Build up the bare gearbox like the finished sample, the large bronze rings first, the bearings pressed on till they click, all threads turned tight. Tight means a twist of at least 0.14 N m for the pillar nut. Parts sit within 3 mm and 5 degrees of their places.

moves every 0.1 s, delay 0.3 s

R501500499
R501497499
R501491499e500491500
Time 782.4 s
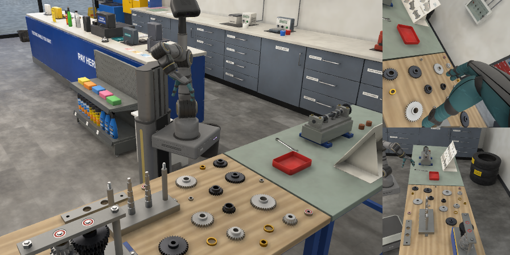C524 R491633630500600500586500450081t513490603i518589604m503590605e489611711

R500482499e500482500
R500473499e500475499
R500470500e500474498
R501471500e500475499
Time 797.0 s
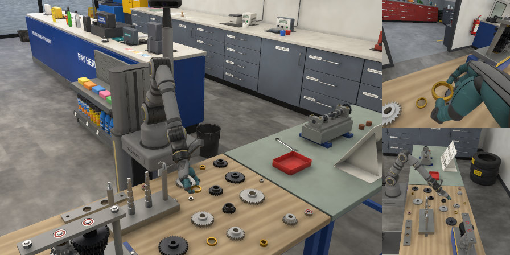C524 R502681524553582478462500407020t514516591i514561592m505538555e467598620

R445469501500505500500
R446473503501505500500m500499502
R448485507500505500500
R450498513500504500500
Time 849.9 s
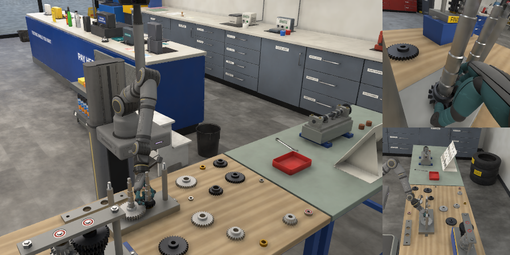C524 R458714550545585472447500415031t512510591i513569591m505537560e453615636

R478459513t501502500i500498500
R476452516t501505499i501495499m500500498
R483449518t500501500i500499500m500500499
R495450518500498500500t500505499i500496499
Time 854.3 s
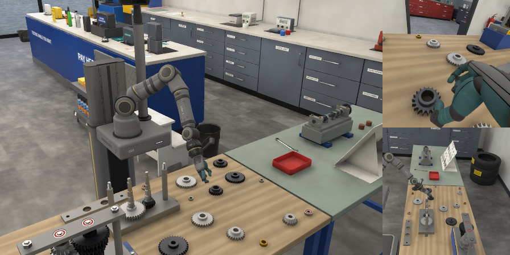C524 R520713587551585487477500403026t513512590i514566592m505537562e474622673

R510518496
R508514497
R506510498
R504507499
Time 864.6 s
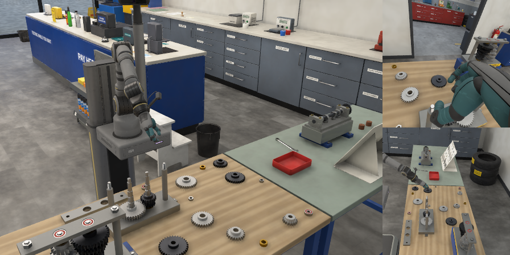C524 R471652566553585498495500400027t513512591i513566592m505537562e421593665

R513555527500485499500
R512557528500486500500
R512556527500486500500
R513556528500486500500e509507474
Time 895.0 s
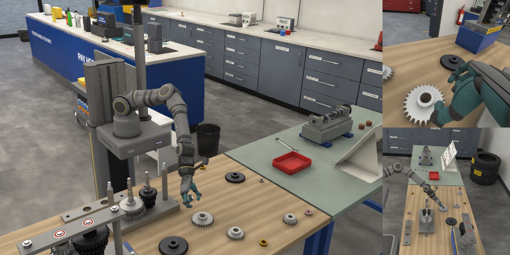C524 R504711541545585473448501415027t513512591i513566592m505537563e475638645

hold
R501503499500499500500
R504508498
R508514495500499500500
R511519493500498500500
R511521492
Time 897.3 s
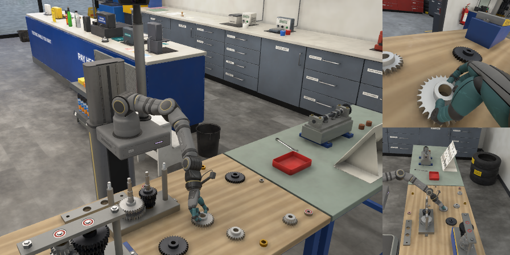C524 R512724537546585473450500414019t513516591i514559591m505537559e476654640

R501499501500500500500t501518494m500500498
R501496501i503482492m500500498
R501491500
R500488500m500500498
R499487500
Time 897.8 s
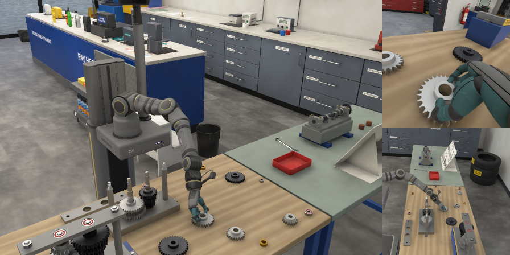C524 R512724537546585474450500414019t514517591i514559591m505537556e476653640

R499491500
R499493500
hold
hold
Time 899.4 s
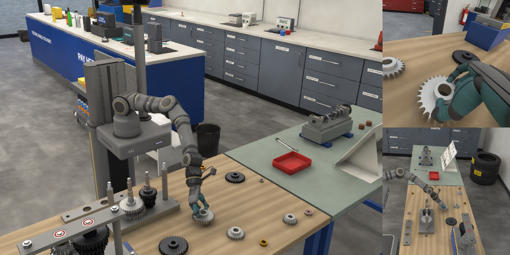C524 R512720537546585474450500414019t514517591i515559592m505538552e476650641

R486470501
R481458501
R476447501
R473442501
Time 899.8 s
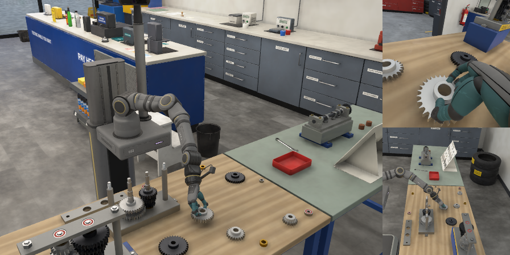C524 R511717538546585474450500414019t514517591i515559592m505538552e476648641

R472439501
R471438501
R468441501500501500500
R464447501
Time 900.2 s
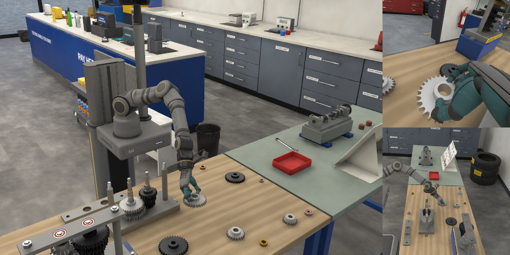C524 R502699538546585474450500413019t514517591i515559592m505538552e472633644

R456459501
R449470501
R441481502500501500500
R436488502
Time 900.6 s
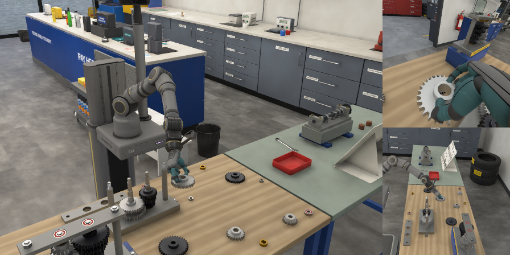C524 R491679538546585473449500414019t514517591i515559592m505538552e465618647

R433493503
R434494502501501500500
R438494502
R445493502500501500500
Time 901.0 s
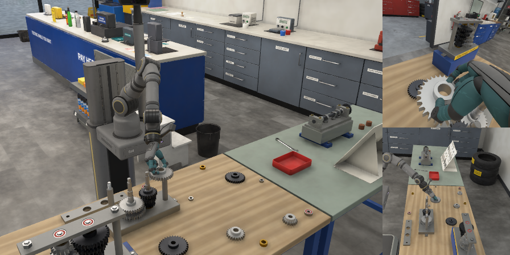C524 R470673539546585472448500414019t514517591i515559592m505538552e453607648

R458495502
R471496502
R485497501
hold
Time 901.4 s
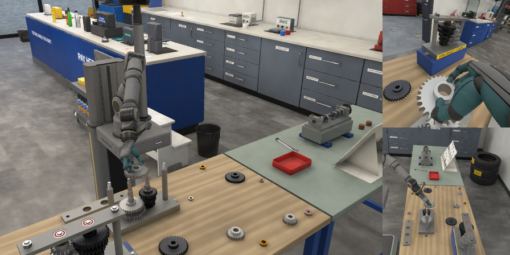C524 R448672539545585472448500415019t514517591i515559592m505538552e438601647

R499498500
hold
hold
hold
R499500500500501500500
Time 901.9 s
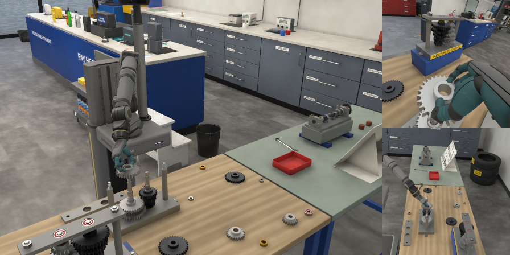C524 R443671540545585472447500415019t514517591i515559592m505538552e433599647

R499503499
R500508499500502500500
R500512499500503500500
R500517499500503500500
R500521499500503500500
R500527500
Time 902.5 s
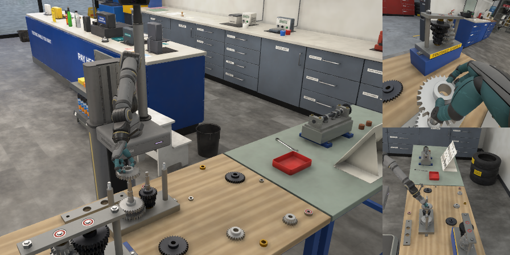C524 R443673539545585471446500416019t514517591i515559592m505538552e433600646

R500530500
R499531501
R499529500
R499526501
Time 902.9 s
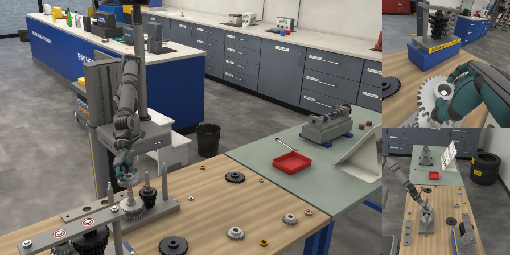C524 R443682539544585470443500418019t514517591i515559592m505538552e435602643

R499521501
R499515501
R499510500
R500506500
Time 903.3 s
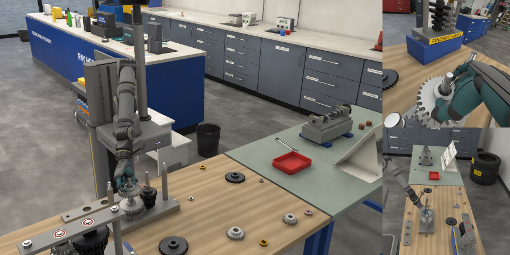C524 R443693539544585470443500418019t514517591i515559592m505538552e432605637

R500503500
Rt504518493
hold
hold
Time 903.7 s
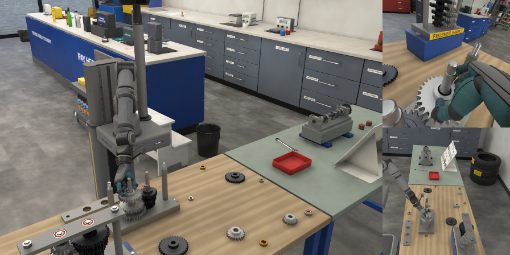C524 R443697539544585470443500418019t514517591i515559592m505538552e430606634

R500499501500499500500
R500501501
R499503501500498500500
R500505500
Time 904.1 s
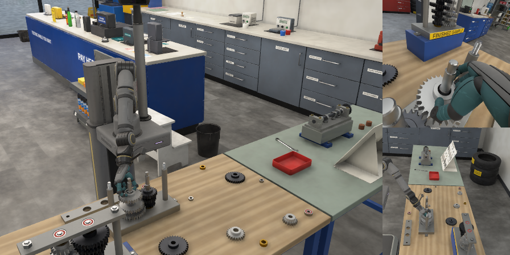C524 R443698539544585470443500418019t515517591i515559592m505538552e430607633

R500507500
R500507500
R500505501
R500503501
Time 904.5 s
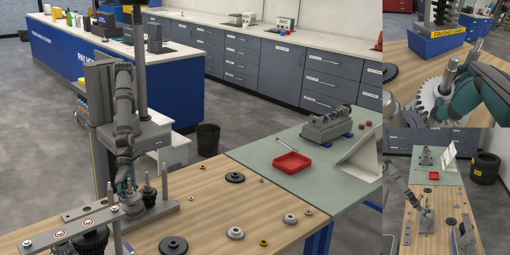C524 R443700539544585471445500416019t515517591i515559592m505538552e428607632

hold
R499500500
hold
hold
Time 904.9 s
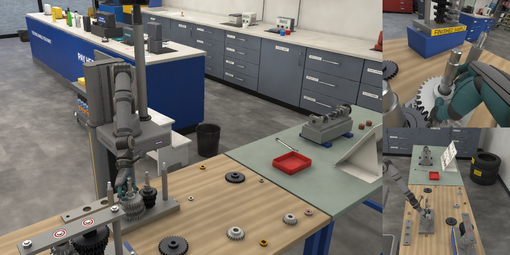C524 R443702539544585471445500416019t515517591i515559592m505538552e427608631

R500500500t501514495i501486494
Rt500505499i500495499
Rt500499500i500501500
Rt500498500
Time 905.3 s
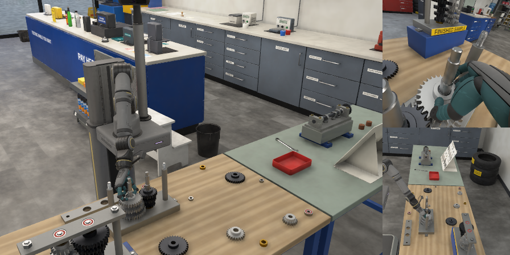C524 R443702539544585471445500416019t515517591i515559592m505538552e427608630

Rt500498500i500502500
Rt500497500i500502500
Rt500495499i500507499m500499502
Rt499493500i499509499m500499505
Rt497496499i498506499m500498506
Rt498499500m500499506
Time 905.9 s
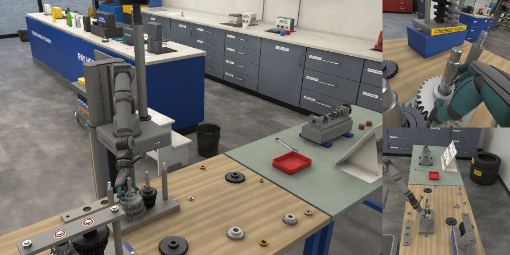C524 R443702539544585471445500416023t515514592i515562592m505538552e427608630

R500499500m500500505
R498496501m500500502
R496492503m500500502
R491483506m500500502
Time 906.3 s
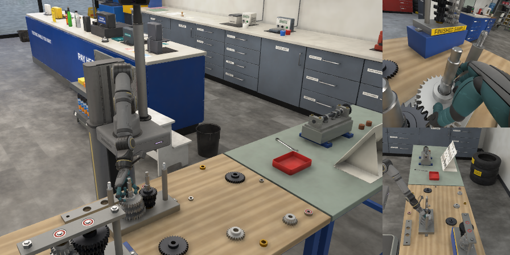C524 R443702539544585471445500416031t513509591i513569591m505536558e427608630

R487473509t500502499i500497500
R486462513500499500500t500501500i500498499
R488455516t500507499i501492498m500500499
R499450518500497500500t500503500i500498500m501500500
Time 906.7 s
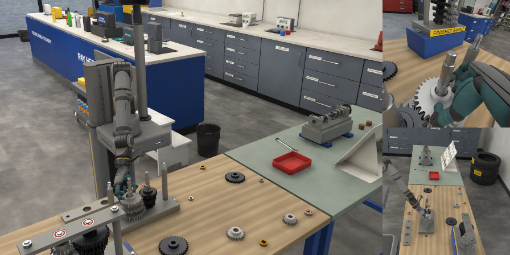C524 R442700540544585471445500416030t513510591i513569591m505536561e426607632

R510450519501496500500t501509499i501493499m500500498
R523453520501495500500t500498500i499503501m500500501
R531458521501495500500
R539467524500494500500i499504501
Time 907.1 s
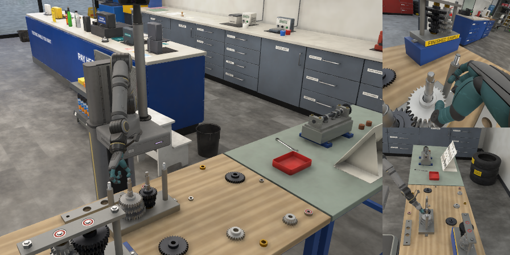C524 R438684545545585471446500416023t513514590i514564590m505536562e425599644

R544477527500494500500t500498500
R549488530500493500500
R552494531500492500500
R554498532500491500500
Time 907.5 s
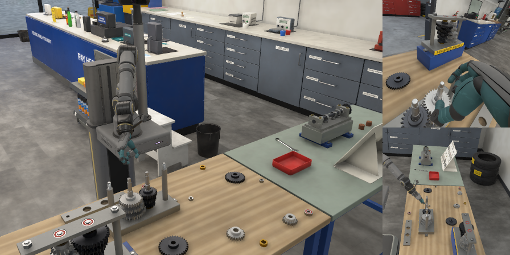C524 R448669553547585474452500412025t513513590i513566591m505536562e429594658

R555500533501491500500
R555501533500491500500
R554503533500492500500
R552509532500492500500
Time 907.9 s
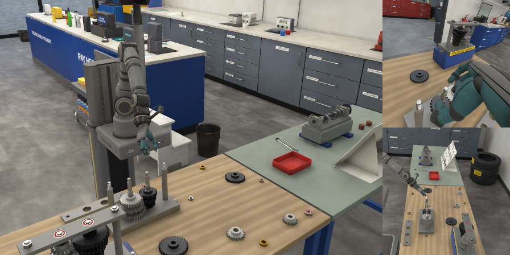C524 R465666565549585479460500408026t513513590i513566591m505536563e429593666

R550516531501492500500
R547524529500492500500
R545531527500492500500
R544535527500493500500
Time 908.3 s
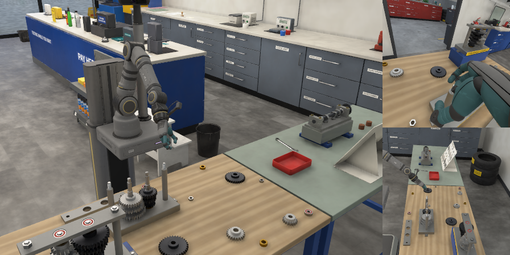C524 R485667577550585484470500405026t513513590i513566591m505536563e435594673

R544537527501493499500
R543537527501493499500
R543537527501493500500
R543536526500493500500
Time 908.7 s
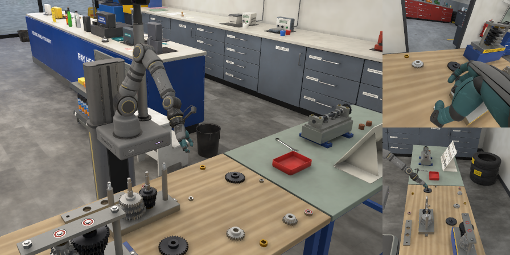C524 R502677588551585488479499402026t513513590i513566591m505536563e446598676

R543536526500493500500
R543536527500493499500
R543536527500493500500
R540534525500493500500
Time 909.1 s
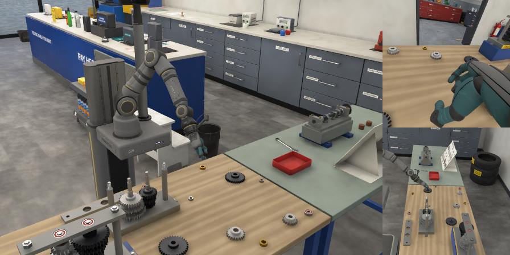C524 R518691598552585493487500401026t513513590i513566591m505536563e459606679

R536530522500494500500
R527523517500496499500
R519516512500497499500
R510508506
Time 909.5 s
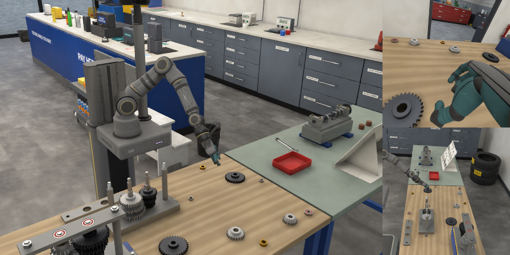C524 R534704608552585497496500400026t513513590i513566591m505536563e469617683

hold
hold
hold
hold
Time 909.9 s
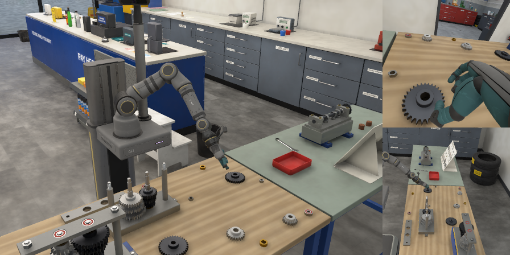C524 R542711613553585500500500400026t513513590i513566591m505536563e474624685

hold
hold
R499499498
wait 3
R502503499
R504506499
R508512499501500500500
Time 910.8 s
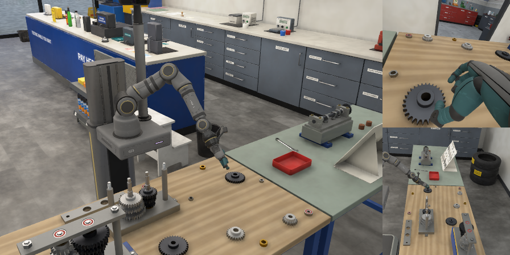C524 R542711613553585500500500400026t513513590i513566591m505536563e474624685

R510516499
R513520499
R513520499
R512519499
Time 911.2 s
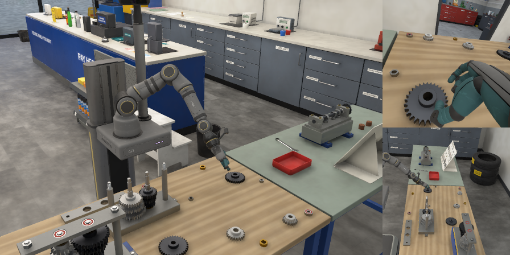C524 R544713613553585500500500400026t513513590i513566591m505536563e475626685

R510516500
R508514500
R507511499
R505508499
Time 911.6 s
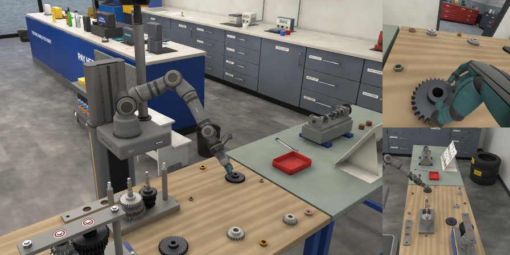C524 R548720613553585500500500400026t513513590i513566591m505536563e479633684

R504507500
Rt501505500i501495500
hold
Ri501495500
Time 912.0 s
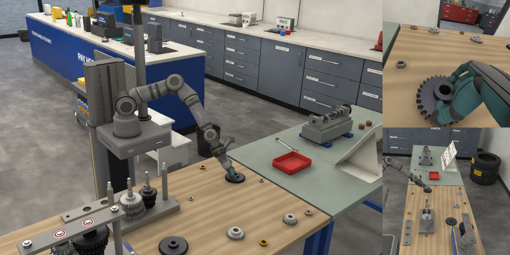C524 R551723613553585500500500400026t513513590i513566591m505536560e481637683

Rt500498500i501495500
Ri500495500
Rt500501499i500497499m500500503
Rt500510498i501491496m500500501
